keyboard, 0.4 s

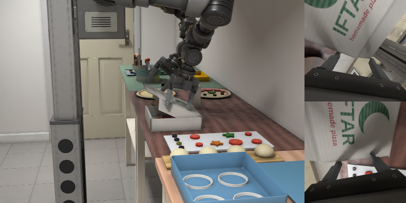R 104 428 1603, -24 97 4, 92 21 33, 85. L 11 386 1790, -64 75 -14, -66 -64 -39, 87. Base. Camera 539, 0 25 97, 100 0 0

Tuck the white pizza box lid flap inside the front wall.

R> a2 f2 w4 k1 e3 L> a7 f10 s6 k1 e2 l7 x6
